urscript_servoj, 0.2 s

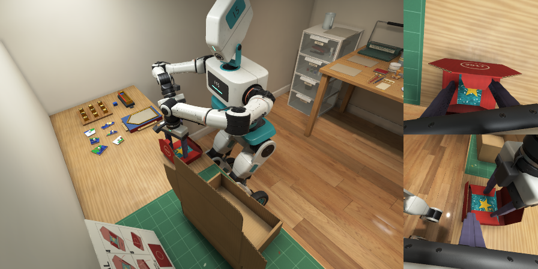R joints 85 31 -72 113 -83 70 -17, 391 49 938, 2 59 -81, 99 12 11, 0. L joints 113 34 -107 100 -72 83 -92, 454 140 888, 1 0 -100, 43 -90 0, 82. Torso joints 252. Base. Camera 670 909 1683, -31 -68 -66, -88 47 -7
servoj([1.4919, 0.5420, -1.2503, 1.9700, -1.4487, 1.2263, -0.3007]) # right
rq_move(255) # right
servoj([1.9731, 0.5864, -1.8691, 1.7513, -1.2593, 1.4496, -1.5994]) # left
rq_move(92) # left
set_torso([0.252])
set_base([0.000, 0.000, 0.0000])

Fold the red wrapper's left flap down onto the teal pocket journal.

servoj([1.5078, 0.5408, -1.2645, 2.0669, -1.4680, 1.2597, -0.3276]) # right
servoj([1.9648, 0.5905, -1.8733, 1.7549, -1.2656, 1.4391, -1.6020]) # left
set_base([0.000, 0.000, -0.0002])
